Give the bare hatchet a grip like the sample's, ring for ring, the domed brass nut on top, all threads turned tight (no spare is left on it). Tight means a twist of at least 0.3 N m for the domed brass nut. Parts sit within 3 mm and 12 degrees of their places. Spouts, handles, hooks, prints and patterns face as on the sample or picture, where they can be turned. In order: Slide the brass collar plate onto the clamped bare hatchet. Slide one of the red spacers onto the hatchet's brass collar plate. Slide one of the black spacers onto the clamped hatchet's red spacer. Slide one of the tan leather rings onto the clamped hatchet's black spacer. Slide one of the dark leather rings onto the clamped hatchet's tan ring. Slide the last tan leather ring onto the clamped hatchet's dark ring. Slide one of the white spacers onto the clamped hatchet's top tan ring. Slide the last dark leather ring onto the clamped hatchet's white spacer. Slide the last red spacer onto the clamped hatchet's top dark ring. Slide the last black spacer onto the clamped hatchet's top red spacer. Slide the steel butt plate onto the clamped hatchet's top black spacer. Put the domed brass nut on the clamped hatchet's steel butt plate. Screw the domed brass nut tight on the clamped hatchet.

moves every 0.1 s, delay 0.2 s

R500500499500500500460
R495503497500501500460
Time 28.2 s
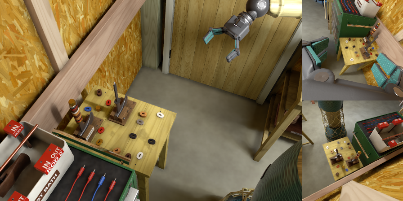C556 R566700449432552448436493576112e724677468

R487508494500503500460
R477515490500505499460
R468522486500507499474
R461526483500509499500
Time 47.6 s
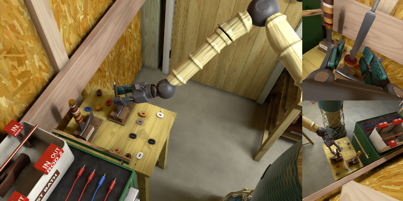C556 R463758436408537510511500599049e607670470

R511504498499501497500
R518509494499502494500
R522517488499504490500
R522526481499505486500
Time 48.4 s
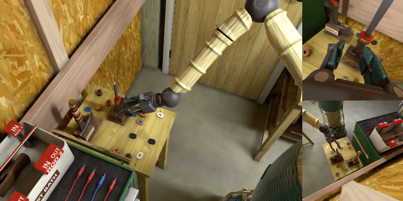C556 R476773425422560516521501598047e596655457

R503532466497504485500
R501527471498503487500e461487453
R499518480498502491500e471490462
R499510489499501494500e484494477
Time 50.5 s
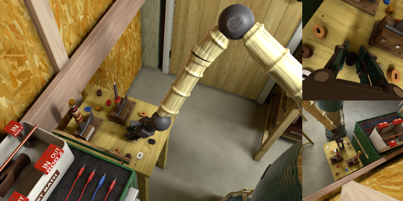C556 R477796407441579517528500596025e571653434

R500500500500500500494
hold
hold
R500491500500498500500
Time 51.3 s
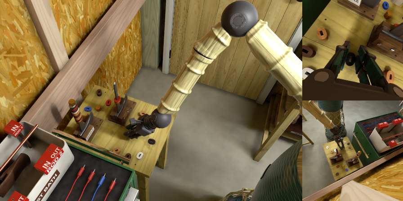C556 R476788407440579512520500598025e575647433

R493468503499482500500
R493468503500482500500
R494469503500482500500
R494470504500483500500
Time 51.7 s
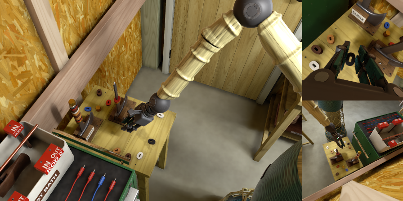C556 R473774409439579495493500600025e581636431

R493470505500482499500
R493469505500482499500
R493469505500482500500
R493469506500483500500
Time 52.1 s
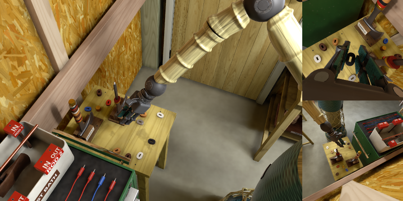C556 R471761411443579479466500594025e586628427

R493469507500483500500
R492468507500482500500
R491468508500482500500e505502507
R491469509499482500500e503505508
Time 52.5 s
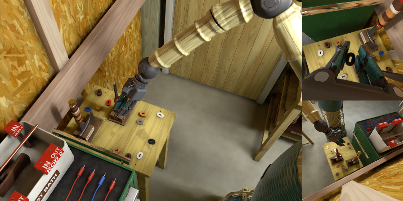C556 R468746413450579465442500582025e588624426

R491470510499483500500
R490470511500483500500
R489471511500482500500
R488474512500483500500
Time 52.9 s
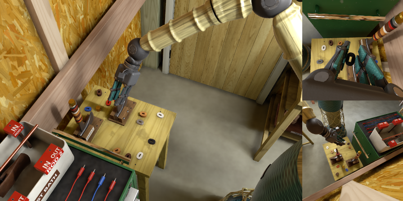C556 R464733418461579453423500563025e588627428

R488479512500485500500
R491485509499488501500
R494491505499492501500
R497495503500496500500
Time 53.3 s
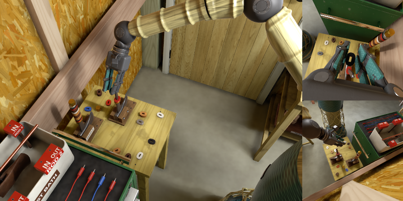C556 R460723423473579445410500544025e584633430

hold
hold
hold
R501500506
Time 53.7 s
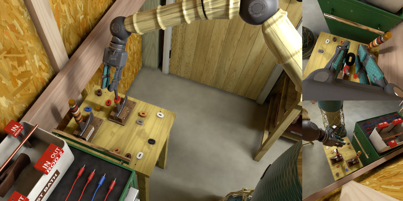C556 R459722424475579444409500540025e582634430

R502500513
R503501519
R504502522
R503503517
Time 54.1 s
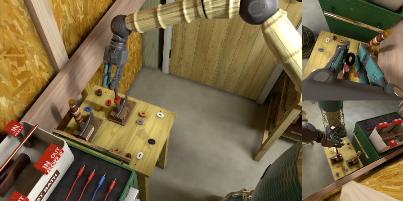C556 R460722429475579444409500540025e583635432

R502505509
R501507503
R500508500
R500509500
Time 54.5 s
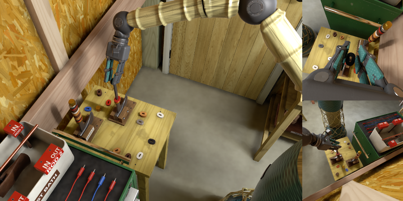C556 R461724434475579444409500540025e583638435

R500510500
R500510499
R500510499
R500517499
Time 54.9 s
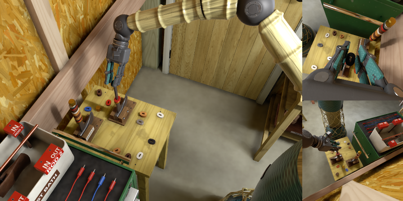C556 R461729434475579444409500540025e582639435

R500528499
R500538499e495519510
R500543499
R501541499
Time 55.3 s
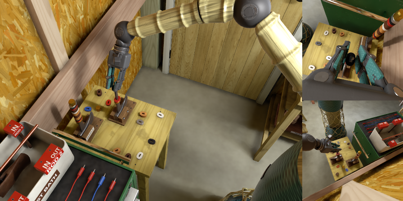C556 R461740434475579444409500540025e581645438

R500535499
R500524499
R501513499
R501505499
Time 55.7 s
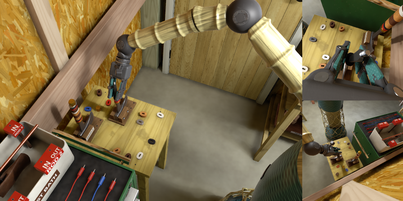C556 R461755434475579444409500541025e578652440

R501502499500500500500
hold
hold
R500502499500500499514
hold
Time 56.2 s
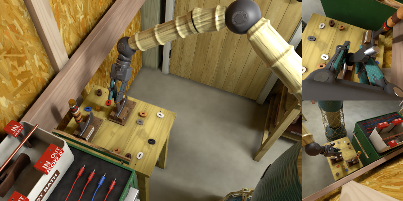C556 R461756434474579444409499541025e578653441

hold
hold
R502496504
R505492510
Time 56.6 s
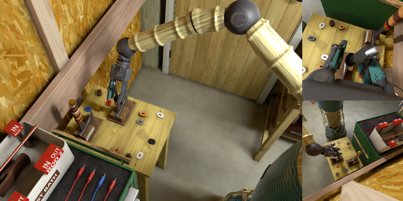C556 R461757434475579444409500541039e577653440

R509485519
R515478527500501500500
R520472529500503500500
R523467525499505500500
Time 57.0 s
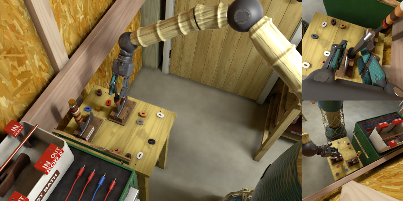C556 R465751442475579444409500541039e582650443

R523467515500506500500
R521471503500507500500
R517477488500509500500
R513485476500511500500
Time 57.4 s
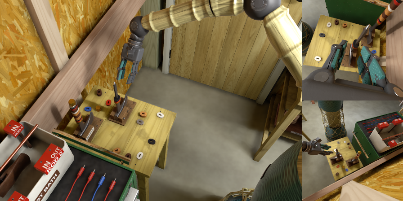C556 R475737448469579447413500549039e594638445

R508495466500512500500
R503505458499512500500e507480486
R498515455499512500500e499487486
R493522456500512500500e491493486
